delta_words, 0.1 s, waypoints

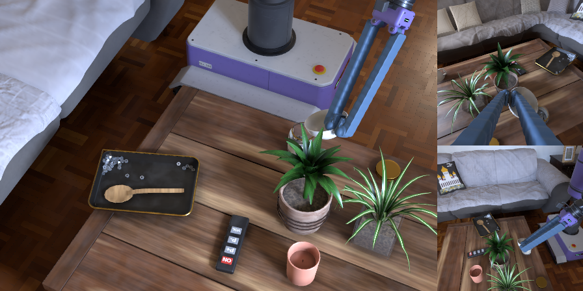R 274 1213 1036, -38 79 -49, -61 18 77, 6. Camera 1427, -1 78 63, 100 2 0

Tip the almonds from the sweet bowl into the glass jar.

done
